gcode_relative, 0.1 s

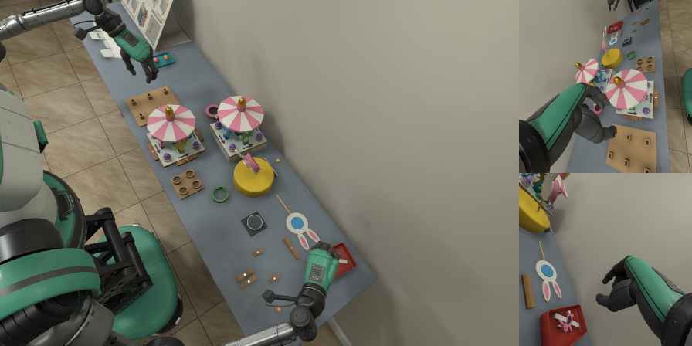R 639 -403 165, 68 11 -72, 48 67 56, 12, tips 15 28 125, 15 66 126, 7 43 74, -10 40 66, -21 40 59. L 430 370 254, 0 1 -100, -59 80 1, 44, tips 15 -17 124, 23 -76 125, 7 -77 125, -10 -40 66, -22 -39 59. Base. Camera 291 -419 950, 36 36 -86, 84 -53 13

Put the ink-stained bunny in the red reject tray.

T1 G91 G1 X-1.7 Y0.3 Z2.9 A0.0 B0.0 C0.0 S12.4
T2 G91 G1 X0.0 Y0.0 Z0.0 A0.0 B0.0 C0.0 S44.3
